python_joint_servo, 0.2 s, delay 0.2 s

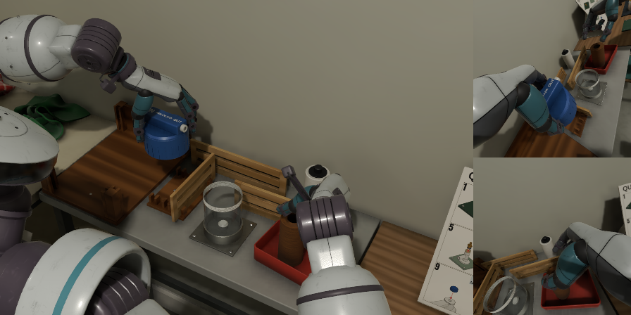R joints 4 63 58 140 75 -68 77, 544 -400 178, 37 60 -71, 85 -52 0, 45, tips 21 13 153, 21 103 155, 9 53 89. L joints 136 37 -74 123 84 -75 41, 596 -59 230, 0 0 -100, -66 75 0, 93, tips 21 -3 154, 30 -119 155, 6 -115 155. Torso joints 272. Camera -311 -594 983, 73 29 -62, 37 -93 0
right.servo_j([0.077, 1.104, 1.007, 2.452, 1.304, -1.193, 1.343])
right.gripper.move(0.045)
right.move_thumb(0.021, 0.013, 0.153)
right.move_index(0.021, 0.103, 0.155)
right.move_middle(0.009, 0.053, 0.089)
left.servo_j([2.375, 0.638, -1.292, 2.143, 1.473, -1.312, 0.717])
left.gripper.move(0.093)
left.move_thumb(0.021, -0.003, 0.154)
left.move_index(0.030, -0.119, 0.155)
left.move_middle(0.006, -0.115, 0.155)
torso.move(0.272)

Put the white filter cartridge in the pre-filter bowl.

right.servo_j([0.091, 1.254, 0.887, 2.492, 0.968, -1.275, 1.809])
right.gripper.move(0.046)
right.move_thumb(0.021, 0.012, 0.153)
right.move_middle(0.009, 0.055, 0.092)
left.servo_j([2.375, 0.638, -1.291, 2.143, 1.474, -1.312, 0.717])
left.gripper.move(0.078)
left.move_thumb(0.023, -0.041, 0.151)
left.move_index(0.029, -0.103, 0.158)
left.move_middle(0.006, -0.101, 0.154)
